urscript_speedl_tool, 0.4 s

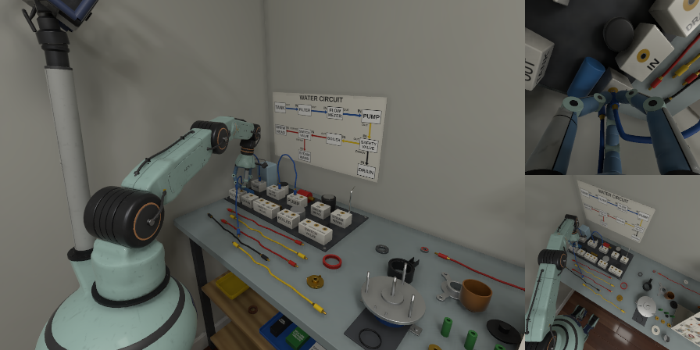R -122 515 1157, -21 97 -12, -65 -23 -73, 8, tips 0 -10 146, 11 8 146, -11 6 147. Base. Camera 590, -2 38 93, 100 5 0

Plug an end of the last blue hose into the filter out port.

speedl(in_tool([0.001, -0.001, 0.008, 0.00, 0.00, 0.00]), a=5)
rq_move(236)
set_thumb([0.000, 0.037, -0.028])
set_index([-0.045, -0.026, -0.040])
set_middle([0.043, -0.026, -0.041])
set_base([0.000, 0.000, 0.000])
